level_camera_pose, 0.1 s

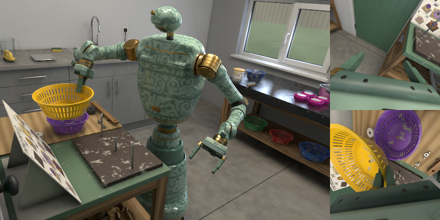R -384 445 1180, -14 90 -42, 28 44 85, 8. L 228 643 928, -59 48 -64, -78 -13 61, 110. Base. Camera 677, 4 40 92, 100 -9 0
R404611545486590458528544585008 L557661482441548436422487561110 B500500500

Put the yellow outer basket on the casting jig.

R417608540490589456520545587005
